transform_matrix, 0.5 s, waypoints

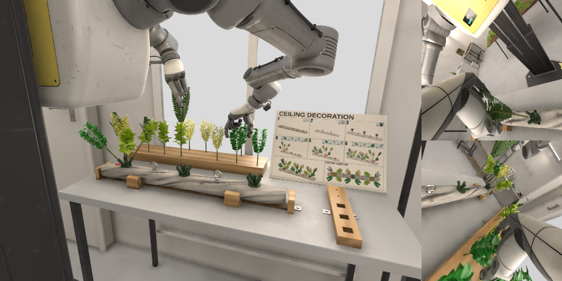R 714 -132 128, 25 8 -97, -28 96 1, 51, tips 11 5 134, 17 97 135, 7 47 80, -11 44 71. L 475 6 288, 15 -23 -96, 83 55 0, 32, tips 13 -15 134, 17 -79 136, 7 -48 68, -11 -47 60. Base. Camera -272 -426 397, 88 38 -27, 39 -92 0
right matrix: -0.927 -0.282 0.247 0.714 -0.271 0.960 0.078 -0.132 -0.259 0.005 -0.966 0.128; gripper: 0.051; thumb: 0.011 0.005 0.134; index: 0.017 0.097 0.135; middle: 0.007 0.047 0.080; ring: -0.011 0.044 0.071
left matrix: -0.531 0.834 0.152 0.475 0.802 0.552 -0.227 0.006 -0.273 0.001 -0.962 0.288; gripper: 0.032; thumb: 0.013 -0.015 0.134; index: 0.017 -0.079 0.136; middle: 0.007 -0.048 0.068; ring: -0.011 -0.047 0.060
base: 0.000 0.000 0.000

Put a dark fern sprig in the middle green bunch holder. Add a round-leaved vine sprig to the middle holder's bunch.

right matrix: -0.928 -0.280 0.247 0.714 -0.269 0.960 0.079 -0.132 -0.260 0.007 -0.966 0.128; gripper: 0.052; thumb: 0.011 0.003 0.134
left matrix: -0.530 0.834 0.151 0.473 0.803 0.551 -0.229 -0.004 -0.274 0.000 -0.962 0.248; gripper: 0.017; thumb: 0.013 -0.024 0.134; index: 0.017 -0.070 0.134
